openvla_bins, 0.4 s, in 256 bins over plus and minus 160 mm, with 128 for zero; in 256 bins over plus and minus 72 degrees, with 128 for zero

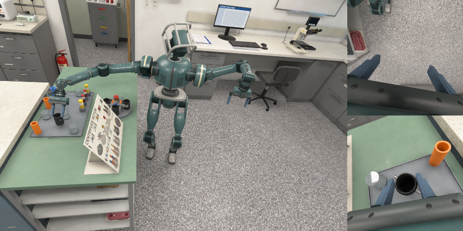R -766 -3 1269, -10 99 -4, -99 -10 -10, 49. L 434 -81 1326, -13 75 65, 99 16 2, 110. Base. Camera 1034, 13 -75 -65

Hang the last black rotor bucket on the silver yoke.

128 126 127 128 128 128 93 128 128 128 128 128 128 255 128 128 128
